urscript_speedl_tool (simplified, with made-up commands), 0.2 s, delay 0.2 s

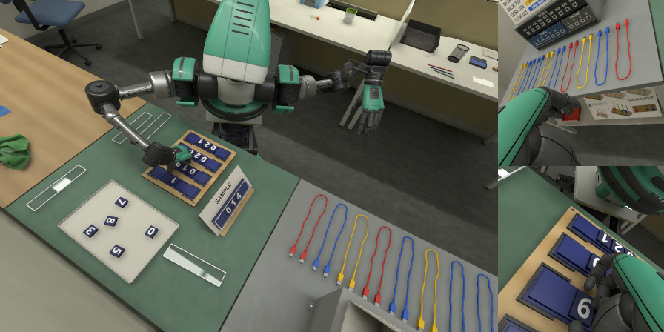R -210 803 575, -5 100 3, 49 0 87, 25, tips 17 19 106, 17 75 108, 7 43 71, -10 41 62, -21 39 56. L 465 606 678, 0 100 0, -1 0 100, 96, tips 15 12 123, 21 -106 124, 4 -106 125, -13 -107 122, -28 -104 102. Base. Camera 821, 7 81 59, 100 -9 0

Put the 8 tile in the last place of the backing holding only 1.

right: speedl(in_tool([0.020, -0.123, -0.093, 0.01, -0.01, 0.48]), a=5)
right: rq_move(186)
right: set_thumb([0.000, 0.000, 0.000])
right: set_index([0.000, 0.000, 0.000])
right: set_middle([0.000, 0.000, 0.000])
right: set_ring([0.000, 0.000, 0.000])
right: set_little([0.000, 0.000, 0.000])
left: speedl(in_tool([0.000, 0.000, 0.000, 0.00, 0.00, 0.00]), a=5)
left: rq_move(0)
left: set_thumb([0.000, 0.000, 0.000])
left: set_index([0.000, 0.000, 0.000])
left: set_middle([0.000, 0.000, 0.000])
left: set_ring([0.000, 0.000, 0.000])
left: set_little([0.000, 0.000, 0.000])
set_base([0.000, 0.000, 0.00])
